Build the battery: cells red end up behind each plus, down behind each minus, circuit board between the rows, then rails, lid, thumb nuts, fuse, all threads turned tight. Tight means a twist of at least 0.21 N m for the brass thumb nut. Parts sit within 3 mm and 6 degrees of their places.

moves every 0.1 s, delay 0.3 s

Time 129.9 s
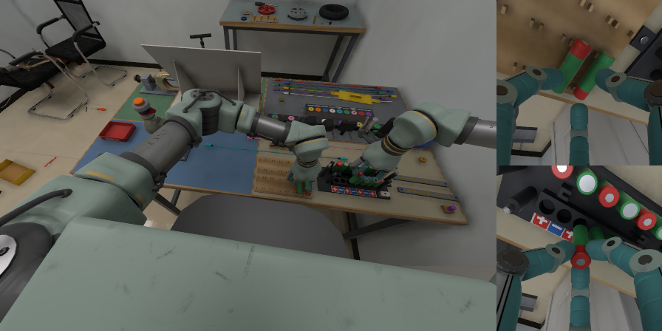C559 R599626317500600500599500486012t500487646i513508646m488508646e638539265 L552638314521598497560489580033t500525647i521488647m479488646e472569328

R499502501 L499506500
R498504501 L498512500
R498506501 L498514500
R498507500 L498514499
R498507499 L499511500t500495500i496502500m503502500
R499506499500500500500 L499507499500501500500t500494500m504502500
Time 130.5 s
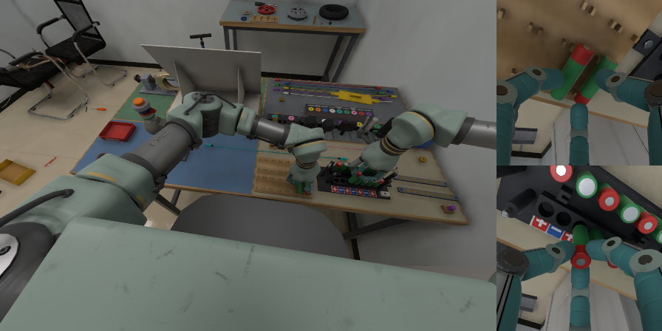C559 R599628317500600500599500486012t500487646i513508646m488508646e637540266 L552642314521598497560489579033t500525647i521488647m479488646e472571327

R499507499 L500504499t500494500i496502500m504502500
R499508499 Lt500494500i495502500m504502500
R498509498 L500500499t500494499i499500500m504503500
R499506499 L500500499t500493499m504503500
R499504499 L501500499t500493499i500500499m504503500
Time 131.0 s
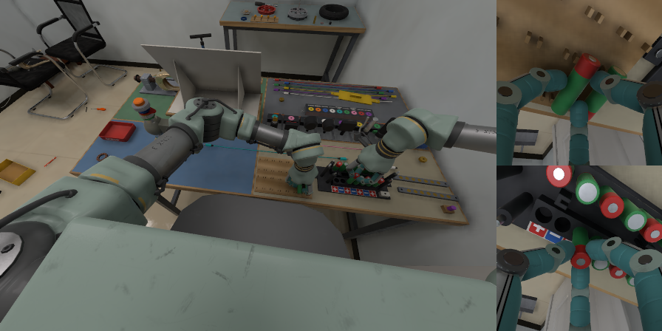C559 R599632317500600500599500486012t500487646i513508646m488508646e637542267 L553646315521598497560490579024t500519647i519489647m483490647e472574327

Ri479490487 L501501498t500494499m505503499
R499500499 Lt500493499
Lt500493499i499501500m505503500
L500501499t500499499i499500500m504503500
Lm504503500
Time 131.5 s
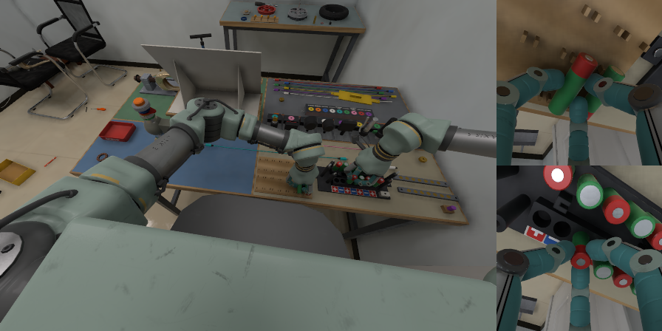C559 R599634317500600500599500486012t500487646i512508646m488508646e637543268 L553646315521598497560490579018t500513647i521488647m487492647e473574327

Lm505504499
Li499500500m506504499
hold
Lt500498499i497501499m504502498
Rt500512494i484492491m514492493 L499500499t500493497i490505497m510505494
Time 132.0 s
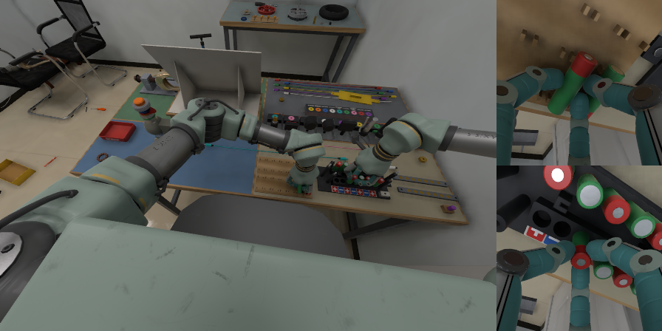C559 R599634318500600500599500486012t500487646i512509646m488508646e637543268 L554646315520598497561490579016t500513647i521488647m490495648e473574327

Rt500504498i494497497m505497498 L499498499t500488494i484509493m516508490
Rt500499500i501500500m499500500 L499495499500499500500t500487493i482510491m517508488
Rt500498500i502501500m498501500 L499490499499497499500t500489494i481511491m515505491
Rt500498500i502501500 L498484499497494498500i482510491m515506490
R499497499 L498478500492486496500
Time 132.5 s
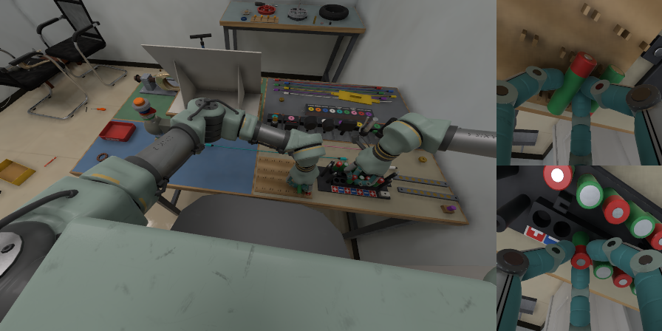C559 R599634317500600500599500486014t500486646i513509646m487509646e637543268 L553646314520598497560490579010t500509645i521488647m494499646e473574326

R498492499t500497500i503502500m498502500 L498473501486477494500
R496482499t500492500i506503500m494503500 L499469503481469492500
R494472500500500502500t500492500 L501466506479464491500
R488460501501500509500 L504466509478462491500
R483452502502500517500i502500500 L507467512477461491500
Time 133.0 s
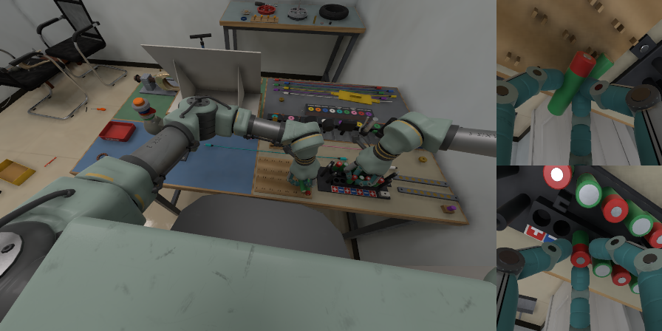C559 R598632317500600500599500486022t500482646i517511646m484511646e637542267 L553636315529595489537500593010t500509645i521488646m494499645e466574328

R478448503504500527500 L508469513477461490500
R475448504505500534500m499500500 L509469514477461490500
R473449504505500538500 L509469514477461490500
R471453505505500538500 L509470514478462491500
R472465505505500532500 L507474512481467492500
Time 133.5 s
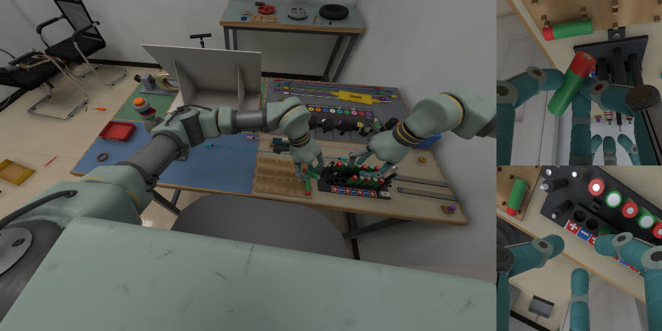C559 R590611319470595504594530487032t500476646i521512646m479513646e641539256 L558621320552583481480533592010t500509645i521488646m494499645e457583326

R473481504503500525500 L505479510485474493500
R476498503502500515500 L503486505490483495500
R479509502e497505510 L501492502495491497500
R485511500
R491507499
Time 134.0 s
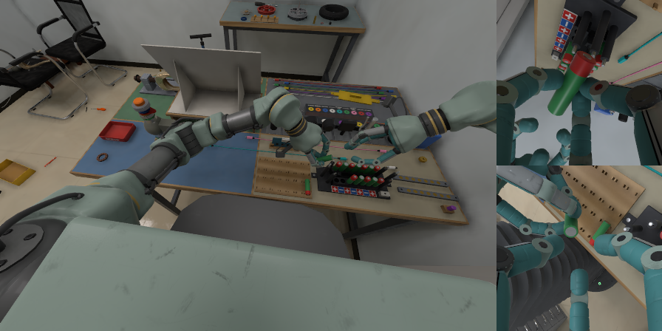C559 R577598322431572509571570490032t500476646i521512646m479512646e643544251 L561610326569571489448560560010t500509645i521488646m494499645e455591323

R496503499
Li482511491m515505491
hold
hold
R496501500
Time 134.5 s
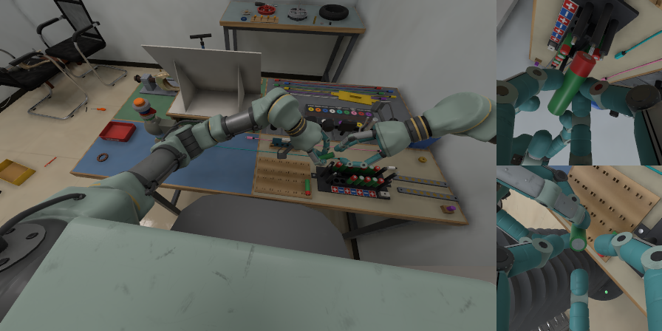C559 R573601322430571510570571490032t500476646i521512646m479512646e643545253 L562610326570571490447561558010t500509645i521488646m494499645e455592322

R493503500499500500500
R489506500
R488507500498500500500t500504500i497498500m503498500
R489507500i496498500
R491505500499499500500t500504500m504498500 Lm514505491
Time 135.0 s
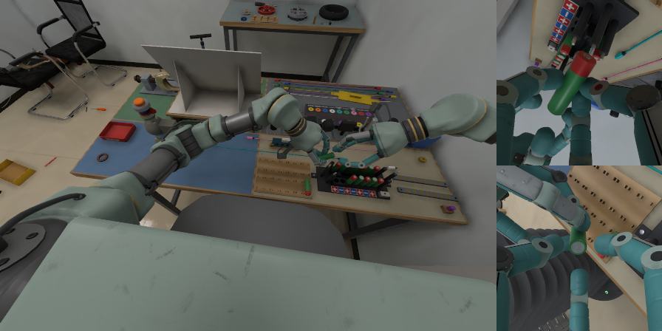C559 R572603322430571509570571490032t500476646i521512646m479512646e642546255 L562610326570571490447561558010t500509645i521488646m494499645e455592322

R495502500t500504500i496498500m504498500 L499498499
Rt500504500i496498500m504498500
R499499499t500504500i496498500m504498500
Rt500504500i496498500m504497500
Rt500504500i496497500m504497500
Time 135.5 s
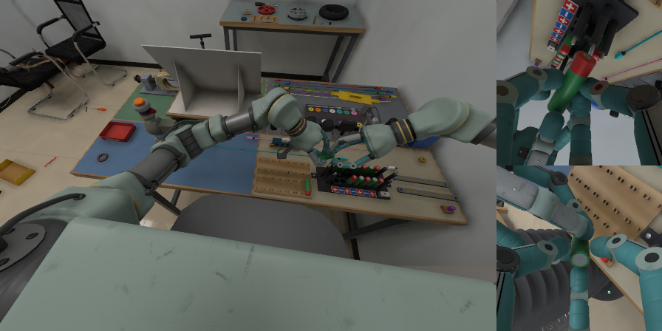C559 R569606323430571507570571489022t500481646i517510646m483510646e641547257 L562610326570571490447561558010t500509645i521488646m494499645e455592322

Rt500499500i500499500m504497500 Lt500492496i486508494m511504494
Rt500503498i495497497m504497497 Lt500497499i495503498m504501498
Rt500510495i487493493m512493493 Lt500501500i500499500m499500500
Rt500515492i482490489m516491489 Lt500502500i502499500m498499500
Rt500512495i486492492m513493493 Lt500503500i503499500m497498500
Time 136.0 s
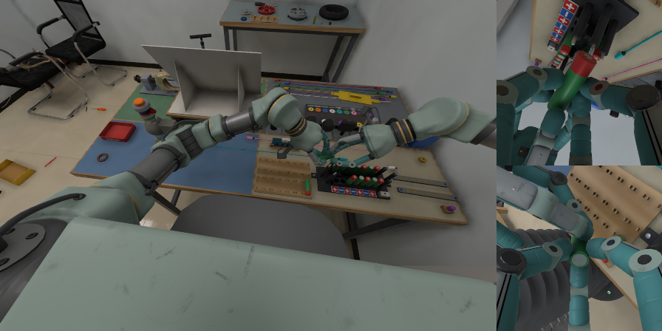C559 R569606323430571507570571489015t500484647i514508647m487507647e641547257 L562610326570571490447561558010t500509645i521488647m494499645e455592322

Rm513493493 Lt500504500i503499500m497498500
Lt500511500i507496499m487491500
Rt500511494i486491491m513492492 Lt500511501i504497500m488491501
Rm514492492 Lt500509501i501499500
Rt500512494i485490491 Li497501500m495496501
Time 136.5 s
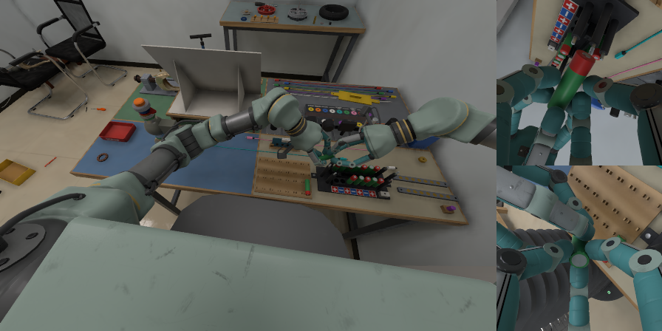C559 R569606323430571507570571489013t500486646i512508646m488507646e641547257 L562610326570571490447561558021t500515646i526486647m489496646e455592322

Rm515492491 Li495503500m497497501
Ri485490491 Li494503500m498497501
Lm498497501
Rt500513493i484489490m516491490 Lm498496501
hold
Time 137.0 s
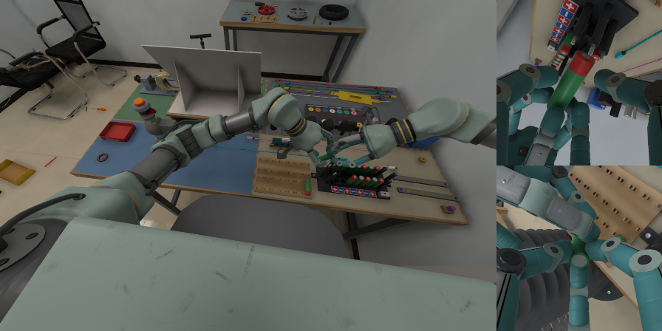C559 R569606323430571507570571489013t500486646i512508646m488507646e641547257 L562610326570571490447561558034t500524647i524486647m480490646e455592322

Rm517491490
L499498499m498496500
R499499499500500499500t500514493i483488489m517491489 L497496499i498501499
R501499499499500497500m518490489 L494494499m499495501
R507500497499500490500t500515492i482488488 L490492499502504501500i498502499
R514500495498500482500 L488492498505509502500i500501500m501500500
R523502493497500472500 L491498495511518505500m501502499
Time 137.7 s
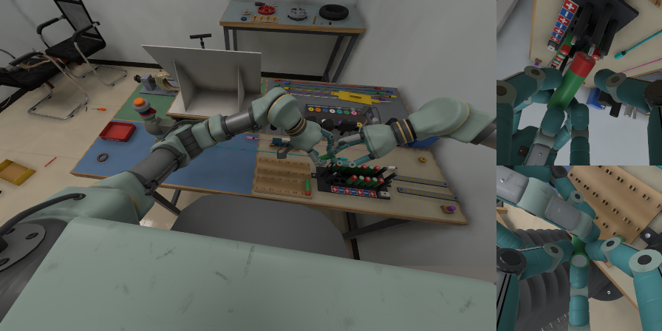C559 R569606323430571508570570489012t500486646i512508646m488507646e641546257 L561610326570571490447561558034t500524647i522487647m477487646e454591322

R530503492496500465500 L495506491516527507500i501499500m501503499
R534505491496500461500e488469521 L500513489520534508500m501502500
R534507492496500462500e485470525 L502517488522538509500
R529512493497500468500e486477523 L504519486523539509500
R522518495498500477500 L503518486523539510500
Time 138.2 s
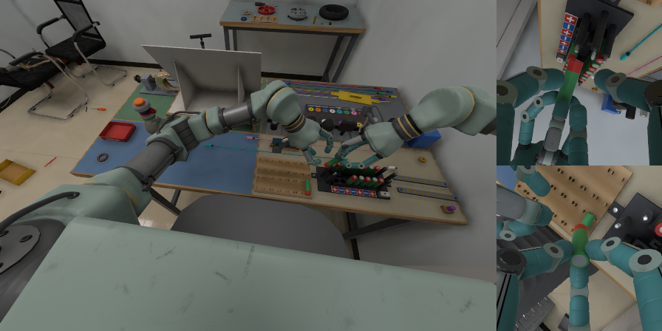C559 R579608320461592504591539487012t500486646i512507646m488507646e639537261 L558610324562577484460548578033t500524647i521488646m478487646e455582327

R514526495499500487500 L503519485523539510500
R508531497499500494500 L503518485523539510500
R505530497 L503519485523538509500
R503525498 L503520486522536509500
R501516498 L502523488518530507500
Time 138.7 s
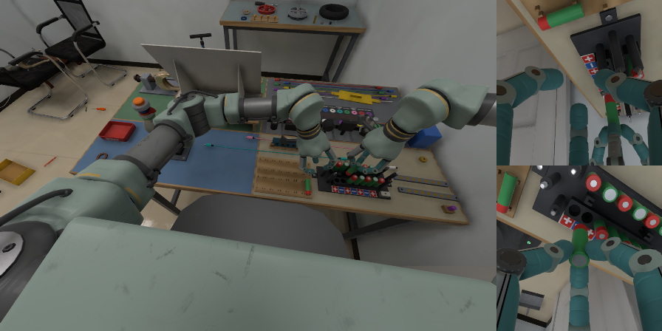C559 R592616318499600500599501486012t500486646i512507646m488507646e636532268 L559619318538591483513513598033t500524647i522488646m479487647e468569329

R499508499 L501527491513523506500
L499529494507513503500
L499528497
L499520499501501500500
R499498499 L499512499
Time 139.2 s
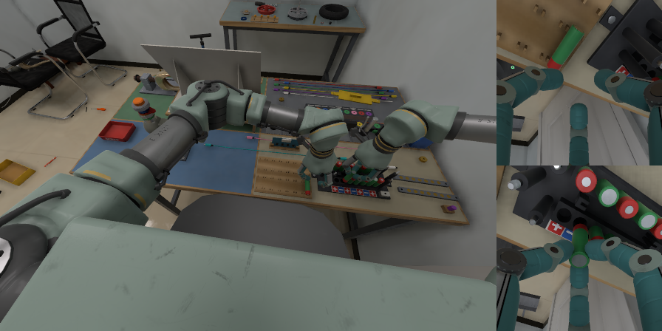C559 R593626318500600500599500486012t500486646i512507646m488507646e635537270 L560630314521598496558491581033t500524647i522488646m479487647e479564327

Ri482487488
hold
hold
hold
R498500500 L498502500
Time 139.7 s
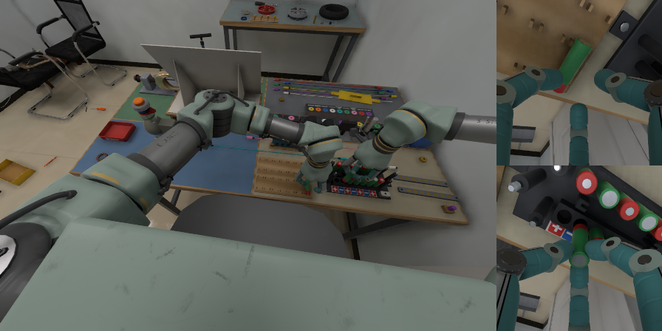C559 R593626318500600500599500486012t500486646i512507646m488507646e635536270 L560638313520598497560490579033t500524647i522488646m479487647e480568326

R498502500 L498507500
R498504500 L498512500
R498505500 L499514500
R498506500 L499513500
R499507500 L499511500t500496500i497502500m504503500
R499507499 L499507500t500495500
